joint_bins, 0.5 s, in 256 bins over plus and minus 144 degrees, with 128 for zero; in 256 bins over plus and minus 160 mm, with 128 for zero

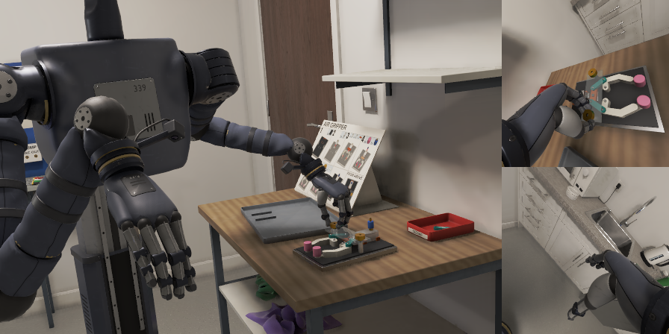R joints 27 13 -25 130 8 -115 30, 469 -134 262, 0 0 -100, 100 0 0, 96, tips 15 -12 123, 21 106 124, 4 106 125, -13 107 122, -28 104 102. L joints -66 15 55 111 79 -42 -37, 97 555 67, -1 1 -100, -96 -29 1, 17, tips 16 -29 124, 24 -62 125, 7 -61 126, -10 -43 56, -22 -41 51. Torso joints 794. Base. Camera 1059 -403 524, -79 57 -20, 60 80 -9

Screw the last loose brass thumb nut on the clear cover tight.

128 128 128 128 128 128 128 255 128 128 128 128 128 128 128 128 128 128 128 128 128 128 128 141 137 134 113 137 91 81 6 128 128 128 128 128 128 128 128 128 128 128 128 128 128 128 128 128 128 128
